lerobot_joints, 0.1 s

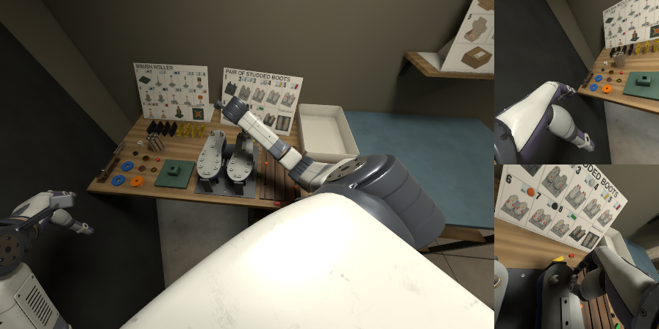R joints 23 30 -12 100 -5 -112 75, 532 -411 133, -1 0 -100, 26 -97 0, 9, tips 15 30 124, 15 63 126, 7 45 63, -9 42 56, -22 41 51. L joints 19 18 -10 135 12 -102 28, 497 198 253, 18 -9 -98, -98 -8 -18, 96, tips 15 12 123, 21 -106 124, 4 -106 125, -13 -107 122, -28 -104 102. Torso joints 818. Base. Head -40 54. Camera 107 -46 672, 45 -37 -81, -64 -77 0
{"right_j1.pos": 23.4, "right_j2.pos": 29.5, "right_j3.pos": -11.8, "right_j4.pos": 100.2, "right_j5.pos": -4.7, "right_j6.pos": -111.9, "right_j7.pos": 74.8, "right_grip.pos": 9, "right_thumb_x.pos": 15.3, "right_thumb_y.pos": 29.9, "right_thumb_z.pos": 124.1, "right_index_x.pos": 15.2, "right_index_y.pos": 62.6, "right_index_z.pos": 125.7, "right_middle_x.pos": 6.8, "right_middle_y.pos": 44.7, "right_middle_z.pos": 62.6, "right_ring_x.pos": -9.5, "right_ring_y.pos": 41.6, "right_ring_z.pos": 56.3, "right_little_x.pos": -21.7, "right_little_y.pos": 41.4, "right_little_z.pos": 50.7, "left_j1.pos": 18.7, "left_j2.pos": 18.1, "left_j3.pos": -10.0, "left_j4.pos": 134.8, "left_j5.pos": 12.1, "left_j6.pos": -102.0, "left_j7.pos": 27.5, "left_grip.pos": 100, "left_thumb_x.pos": 15.1, "left_thumb_y.pos": 12.0, "left_thumb_z.pos": 123.1, "left_index_x.pos": 21.1, "left_index_y.pos": -105.7, "left_index_z.pos": 124.2, "left_middle_x.pos": 4.0, "left_middle_y.pos": -106.2, "left_middle_z.pos": 125.3, "left_ring_x.pos": -12.5, "left_ring_y.pos": -106.9, "left_ring_z.pos": 121.5, "left_little_x.pos": -28.1, "left_little_y.pos": -104.4, "left_little_z.pos": 102.2, "t1.pos": 818.4, "forward.pos": 0.0, "left.pos": 0.0, "turn_left.pos": 0.0, "pan.pos": -39.5, "tilt.pos": 54.3}

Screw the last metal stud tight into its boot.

{"right_j1.pos": 15.9, "right_j2.pos": 38.2, "right_j3.pos": -9.4, "right_j4.pos": 107.3, "right_j5.pos": 9.7, "right_j6.pos": -95.6, "right_j7.pos": 57.0, "right_grip.pos": 10, "right_thumb_x.pos": 15.4, "right_thumb_y.pos": 29.0, "right_thumb_z.pos": 124.1, "right_index_x.pos": 15.2, "right_index_y.pos": 64.6, "right_index_z.pos": 125.7, "right_middle_x.pos": 6.8, "right_middle_y.pos": 44.7, "right_middle_z.pos": 64.6, "right_ring_x.pos": -9.5, "right_ring_y.pos": 41.6, "right_ring_z.pos": 57.3, "right_little_x.pos": -21.0, "right_little_y.pos": 40.6, "right_little_z.pos": 51.4, "left_j1.pos": 18.7, "left_j2.pos": 18.0, "left_j3.pos": -10.2, "left_j4.pos": 134.8, "left_j5.pos": 12.0, "left_j6.pos": -102.0, "left_j7.pos": 27.6, "left_grip.pos": 100, "left_thumb_x.pos": 15.1, "left_thumb_y.pos": 12.0, "left_thumb_z.pos": 123.1, "left_index_x.pos": 21.1, "left_index_y.pos": -105.7, "left_index_z.pos": 124.2, "left_middle_x.pos": 4.0, "left_middle_y.pos": -106.2, "left_middle_z.pos": 125.3, "left_ring_x.pos": -12.5, "left_ring_y.pos": -106.9, "left_ring_z.pos": 121.5, "left_little_x.pos": -28.1, "left_little_y.pos": -104.4, "left_little_z.pos": 102.2, "t1.pos": 818.9, "forward.pos": 0.0, "left.pos": 0.0, "turn_left.pos": 0.0, "pan.pos": -39.5, "tilt.pos": 54.3}
